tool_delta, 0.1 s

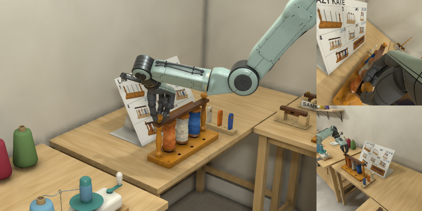R 7 813 1809, 0 100 1, 57 0 82, 22, tips 19 34 149, 31 75 150, 8 76 150, -13 51 67. Base. Camera 1013, 0 39 92, 100 -1 0

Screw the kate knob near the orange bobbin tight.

R500501501501499494501t499500500i500501500m501501500r500499500 B500500500
